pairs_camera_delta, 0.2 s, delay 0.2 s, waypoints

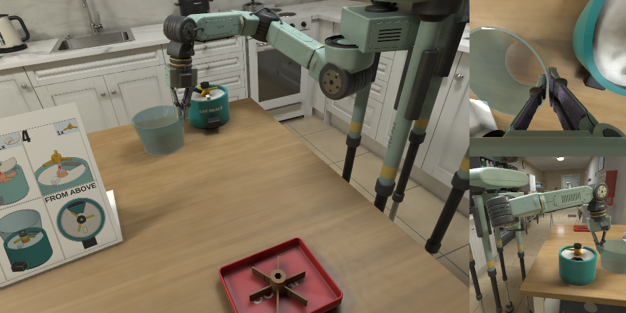R -166 -134 920, -8 86 50, 89 -17 43, 3. Base. Camera 481, -7 -82 -56

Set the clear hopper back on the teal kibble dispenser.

position x=-1 y=-13 z=-8 rotation rx=+0.0 ry=+0.5 rz=+0.1 grip=-3 | base forward=+0 left=+0 turn_left=+0.0
